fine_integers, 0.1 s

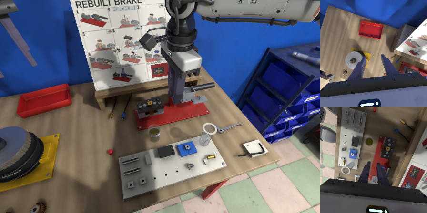R 492 -46 150, 0 0 -100, 93 38 1, 24. L 455 341 286, 18 18 -97, 70 -71 0, 58. Base. Head 0 48. Camera 149 0 482, 67 0 -74, 0 -100 0
49243,-4561,14975,17501,26072,88,2424,45540,34117,28626,-27949,-11480,-3667,5764,0,0,0,4,8364

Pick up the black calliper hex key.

47486,-7239,15565,12826,28652,-70,2423,45513,34104,28648,-27941,-11478,-3676,5764,1,1,1,-13,8364
